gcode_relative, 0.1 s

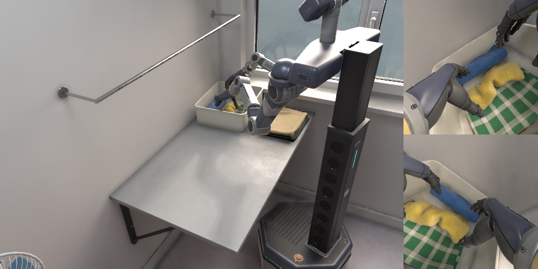R 658 -162 895, -2 19 -98, 88 46 7, 85, tips 15 -2 125, 21 97 125, 4 99 125, -13 98 122, -28 97 106. L 599 -27 869, 9 -21 -97, -97 -24 -4, 96, tips 15 12 123, 21 -104 125, 4 -106 126, -13 -107 122, -28 -104 102. Base. Camera -543 1229 1808, 62 -55 -56, -70 -71 -7

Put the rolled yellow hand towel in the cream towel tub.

T1 G91 G1 X0.6 Y1.0 Z-10.9 A-0.2 B0.2 C0.1 S85.3
T1 M100 (middle) 0.0 -1.0 0.0
T2 G91 G1 X0.0 Y-0.1 Z-5.0 A-0.1 B0.3 C-0.1 S95.8
